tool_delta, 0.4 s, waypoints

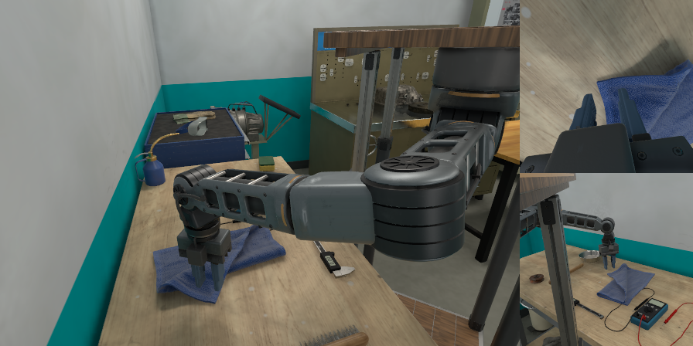R -120 476 507, 1 100 0, -96 1 28, 32. Camera 530, -1 41 91, 100 3 0

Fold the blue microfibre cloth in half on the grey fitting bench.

R500498539500500493500
